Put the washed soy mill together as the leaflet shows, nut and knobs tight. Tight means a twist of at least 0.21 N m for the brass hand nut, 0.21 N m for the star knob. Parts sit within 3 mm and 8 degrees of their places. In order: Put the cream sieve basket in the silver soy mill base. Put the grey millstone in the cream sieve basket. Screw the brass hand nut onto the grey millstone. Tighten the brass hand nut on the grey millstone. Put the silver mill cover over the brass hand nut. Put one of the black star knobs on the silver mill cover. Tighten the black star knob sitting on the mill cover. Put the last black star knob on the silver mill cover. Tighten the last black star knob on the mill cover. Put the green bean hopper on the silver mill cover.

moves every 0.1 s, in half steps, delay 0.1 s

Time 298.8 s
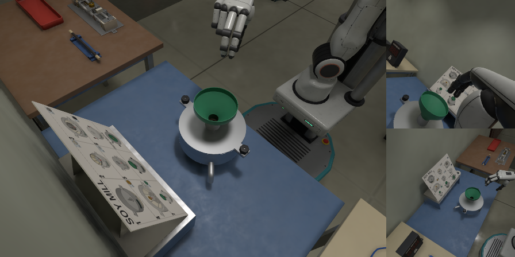C556 R540633414486587453466451420100t521506677i534627678m509627678r486558593l469556585e656587451

hold
hold
hold
hold
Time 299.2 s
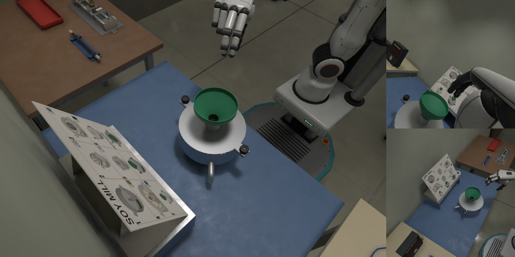C556 R540633414487588453466452419100t521506677i534627678m509627678r486558593l469556585e656587451

R500500500
hold
hold
R500500500
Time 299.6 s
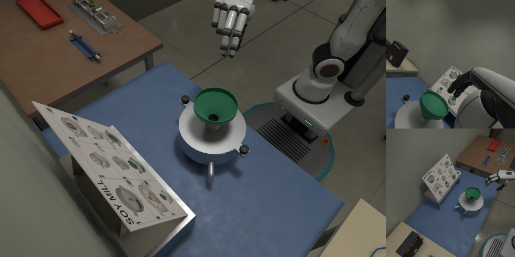C556 R540633414487588454466452419100t521506677i534627678m509627678r486558593l469556585e656587451

hold
hold
hold
hold
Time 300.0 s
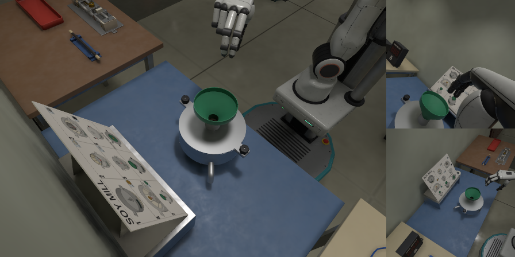C556 R540633414487588454466452419100t521506677i534627678m509627678r486558593l469556585e656587451

done
